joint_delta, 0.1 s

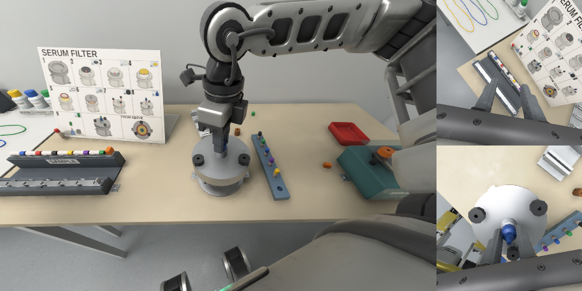R joints 114 42 -98 123 -71 87 34, 339 -127 140, 0 0 -100, 71 -71 0, 24. L joints 116 62 -76 109 -96 102 -117, 460 312 315, 56 12 -82, 32 -94 8, 40. Torso joints 309. Base. Head -22 46. Camera 115 -30 383, 65 -26 -72, -37 -93 0

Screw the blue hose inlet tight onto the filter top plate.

R533497462498516474788476 L500500500500500499500500 B500500500 E501500
